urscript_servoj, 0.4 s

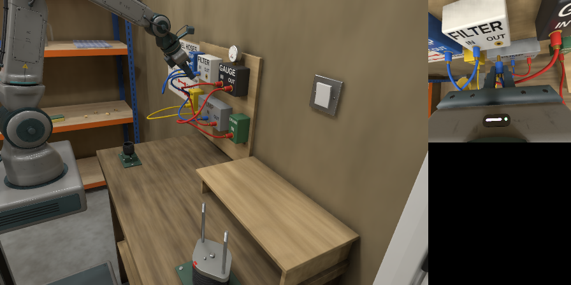R joints -14 8 -6 108 5 26 10, 612 97 342, 60 13 -79, -3 -98 -18, 15. Torso joints 516. Camera 127 -888 582, 47 77 -43, 86 -51 5
servoj([-0.2528, 0.1439, -0.0985, 1.8794, 0.0959, 0.4585, 0.1744])
rq_move(219)
set_torso([0.516])

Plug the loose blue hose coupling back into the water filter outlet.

servoj([-0.2444, 0.1713, -0.0948, 1.8698, 0.1113, 0.4395, 0.1601])
rq_move(255)
